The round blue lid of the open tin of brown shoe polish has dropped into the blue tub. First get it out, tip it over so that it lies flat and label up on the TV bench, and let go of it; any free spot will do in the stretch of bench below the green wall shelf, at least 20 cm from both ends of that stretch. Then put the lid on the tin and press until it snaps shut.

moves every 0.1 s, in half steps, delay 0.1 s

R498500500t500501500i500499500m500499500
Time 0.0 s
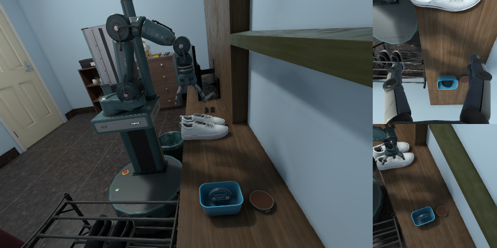C528 R495567425500600500600500499106t500437622i510562623m490562623e442488428

R495496489497492495500t500509500i500491500m500491500
R492490473491480489500t500512500i500488500m500488500
R486484454484470482500t500511499i500489499m500489499
R482482441481460477500t500508499i500490499m500490499
R481480433477454475500t500506500i500496500m500496500
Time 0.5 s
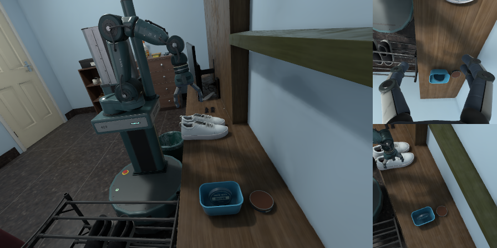C528 R493565416513599491597489520083t500450622i510548623m490548623e432487425

R482478429475452474500t500506500i500495500m500495500
R482478429475452474500t500504502i500492501m500492501
R481480431478454473500t500498500i500497500m500497500e431502462
R481480431478454473500t500501500e432500450
R481480431477454475500t500509500i500494500m500494500e438498451
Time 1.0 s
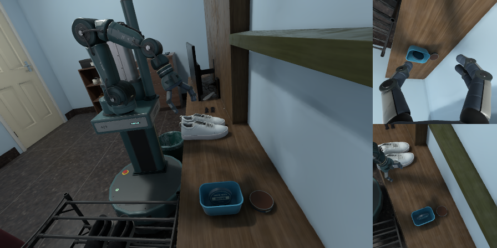C528 R489558395546587483570476567073t500455623i510542623m490542623e412488416

R484482439479458477500t500522498i500484499m500484499e451498461
R487484450482466481500t500499499i500502500m500502500e464498469
R491490466488478488500
R494496485495490493500t500489500
hold
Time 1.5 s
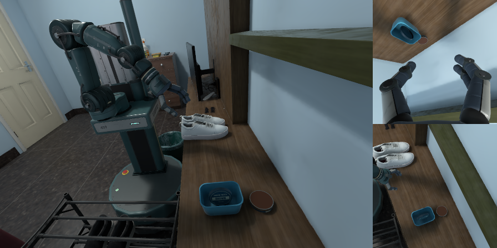C528 R487556386560579486551477583070t500457622i510541624m490541624e403487409

hold
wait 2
R498498502
R496498501
R496498501
hold
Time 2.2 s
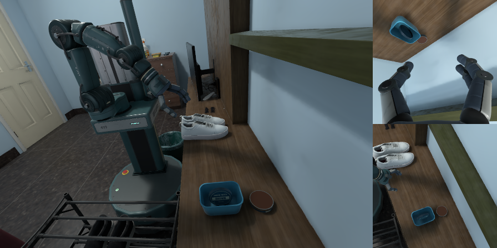C528 R487556386560579486551476583072t500456622i510543623m490543623e403487410

R498498502
hold
R498500502
R498508502e502508500
R498520502e502522500
R500534502e502536500
R500544502e504542499
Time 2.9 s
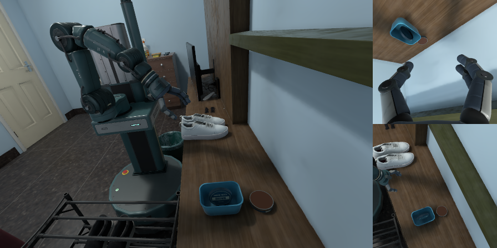C528 R487560386560579486551476583072t500456622i510543623m490543623e403491410

R498550500e506542497
R498546500e504540499
R498540502e502540500
R498538502e500540500
R498538502e502540500
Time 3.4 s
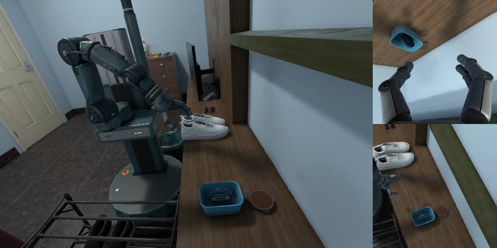C528 R487573386560579486551476583072t500456622i510543623m490543623e404502409

R498538502e502540500
R498536502e500540500
R498536502e500540500
R498538500e502540500
R500538500e502540498
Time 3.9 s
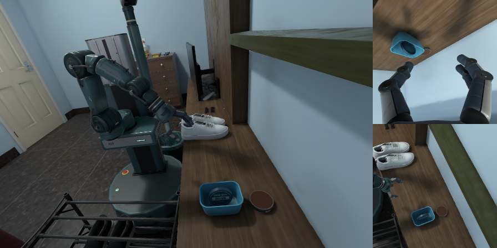C528 R487583386560579486551476583072t500456622i510543623m490543623e403513409

R500532502e498540500
R498520502e496534501
hold
hold
hold
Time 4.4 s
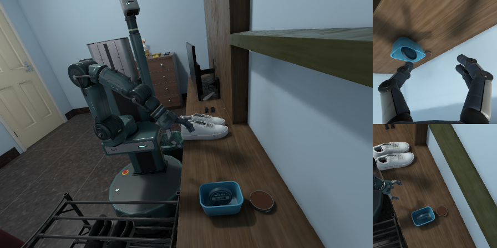C528 R487588386560579486551476583072t500456622i510543623m490543623e403520410

hold
hold
R503504490506518499500t500508500i500494500m500494500
R511508479514536498500t500513500i500489500m500489500
R516512472521550497500i500489500m500489500
R519516466525560495500i500488500m500488500
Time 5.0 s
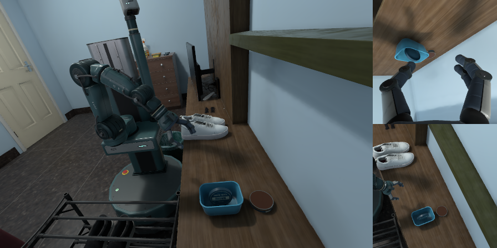C528 R489589383557580481564470571056t500465623i510536623m490536623e408520410

R519518462527566494500t500503500i500488500m500488500
R520518460529568494500t500509500i500489500m500489500
R522516459529568494500t500507500i500494500m500494500
R522516459529570494500i500496500m500496500
R522516459529570494500t500503499i500497499m500497499
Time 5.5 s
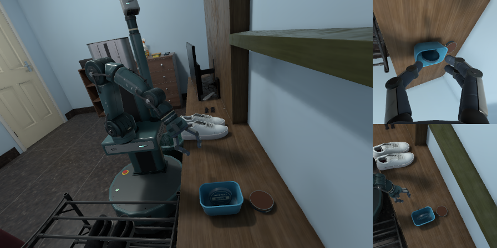C528 R495595372546584471589455512033t500475623i510522624m490522624e424520410

R522516461527570494500t500510497i500492498m500492498
R520516460527568494500t500504499i500497499m500497499
R520516460527566494500t500500501i500502501m500502501
R520516458527568494500i500504501m500504501
R522516459527568494500
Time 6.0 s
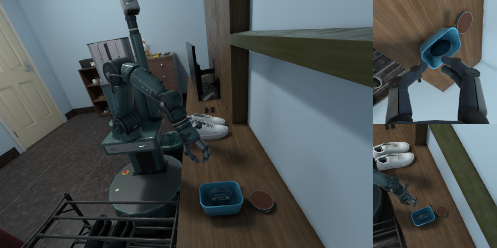C528 R501600359529591471568458440026t500479622i510519623m490519623e440524405

R522516459529568494500
R522516459529568494500
R520518458527566494500
R520516460525564493500
R517512468521554495500
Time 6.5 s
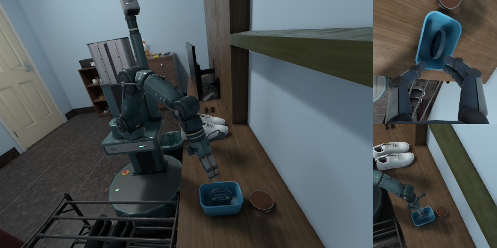C528 R506605349519596480521476405028t500478622i510521623m490521623e454534394

R511510475517542496500
R506504487508524497500
R503500496502508498500
hold
hold
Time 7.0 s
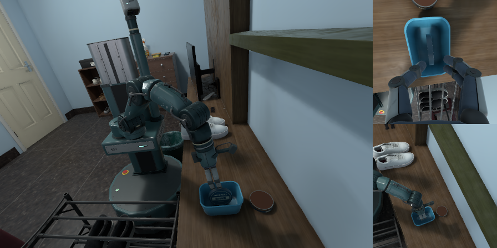C528 R509607345517598486495486401028t500478622i510521623m490521623e457538390

hold
hold
hold
R500496502
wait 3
R498512502
R497524504
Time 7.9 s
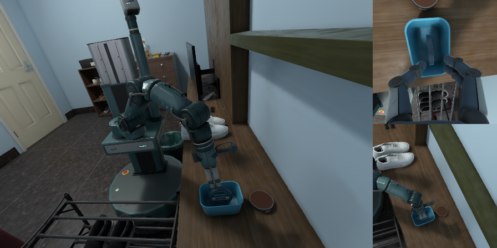C528 R509607345517598486496486401028t500478622i510521623m490521623e457539390

R499532504
R502536502
R502536502
R502532502t500505500i500496500m500496500
R502524502t500506500i500495500m500495500
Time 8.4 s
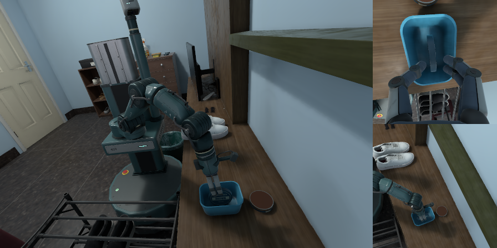C528 R509616345517598486496486401028t500478622i510521623m490521623e459541389

R502518500t500506500i500495500m500495500
R500508500t500506500i500495500m500495500
Rt500506500i500495500m500495500
R498498502t500506500i500495500m500495500
Rt500506500i500495500m500495500
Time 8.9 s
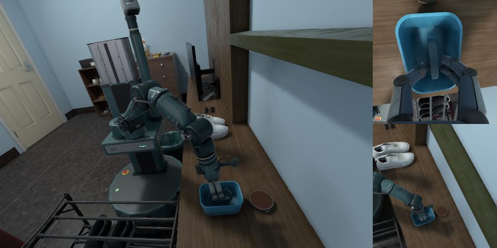C528 R510620345517598486496486401011t500488623i510513623m490513623e460542388

Rt500506500i500495500m500495500
Rt500506500i500495500m500495500
Ri500494500m500494500
Rt500502499i500498499m500498499
Rt500508496i500494497m500494497
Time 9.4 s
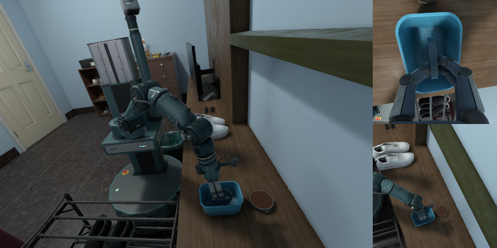C528 R510620345517598486496486401000t500494623i510508624m490508624e460542388

Rt500514492i500490495m500490495
R498496502t500517490i500487494m500487494
R498478502
R500458502498500500500t500516491i500487494m500487494
R501442504496498499500
